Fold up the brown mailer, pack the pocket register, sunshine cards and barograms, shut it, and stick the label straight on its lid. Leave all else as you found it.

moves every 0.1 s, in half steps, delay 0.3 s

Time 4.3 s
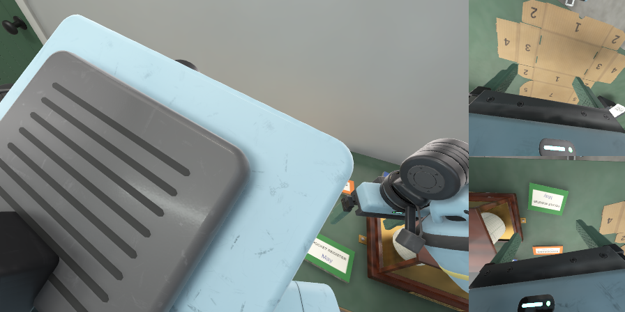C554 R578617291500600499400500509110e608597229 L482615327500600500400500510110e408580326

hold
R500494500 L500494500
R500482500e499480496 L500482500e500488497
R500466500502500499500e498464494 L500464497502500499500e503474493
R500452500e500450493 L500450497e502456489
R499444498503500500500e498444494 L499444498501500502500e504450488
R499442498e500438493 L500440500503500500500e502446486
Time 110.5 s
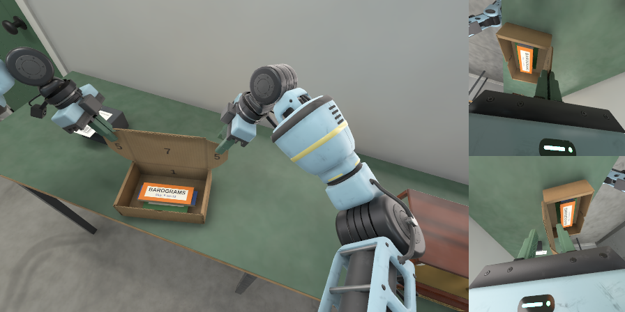C554 R499615340454589502492498400038e565588278 L431618348546589494511502599002e355569294

hold
hold
hold
hold
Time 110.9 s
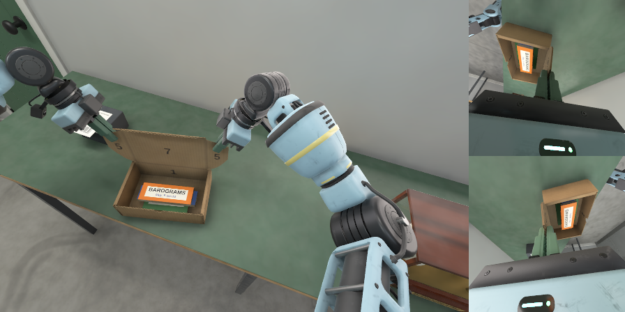C554 R497618341454589501492498400002e564590278 L431618348545589494511502599002e355569293

hold
R500500496502516500500 L500500496500484502500
R499500492502532500500 L499500492500468502500e477486490
R497500488500542498500 L501500488498458502500
R497500488500550498500 L501500488498450502500
R495500486500558498500e520500482 L503500486498442504500
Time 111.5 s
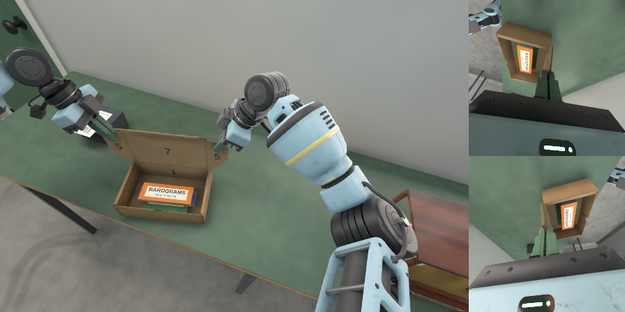C554 R497618340455589503488498401002e564591277 L431618347546589496506501600002e354569293

R491498487500562498500e515498489 L505500486498436504500
R489498485500566498500 L509500485498432504500
R487498487498570498500 L511500485498430504500
R483498490498570498500 L513500487498430502500
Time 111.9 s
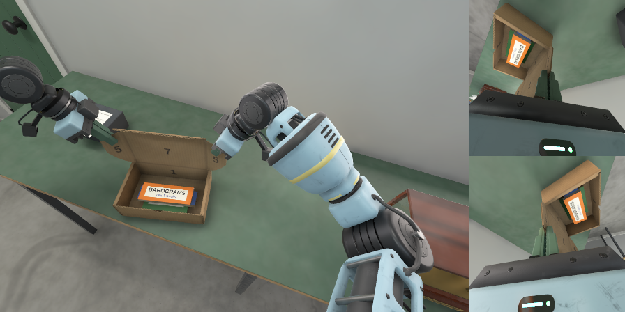C554 R497618338460589520453498412002e569592273 L431618345544589512471501596002e347565290

R481500492500570498500 L515500489498430502500e532478517
R481500492500568498500 L517500490498432504500
R481500494500564500500 L519500490500434502500
R481502492506558501500 L517502486506440499500
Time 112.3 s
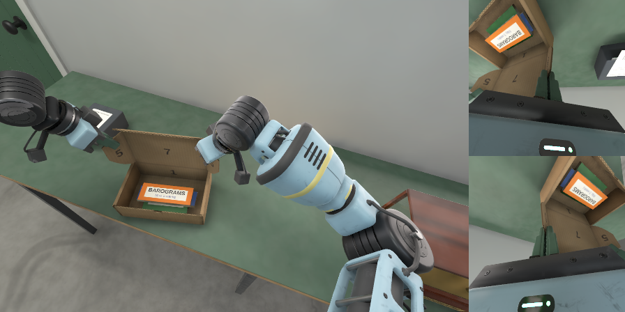C554 R495618335473590535420499440002e568593274 L432618342533590530432501574002e347561290

R481504486514552501500 L516504482514446499500
R480506480522544500500 L514506479522456496500
R482510476526534502500 L512510475526466496500
R486512475530518501500 L508512473530480495500e519512506
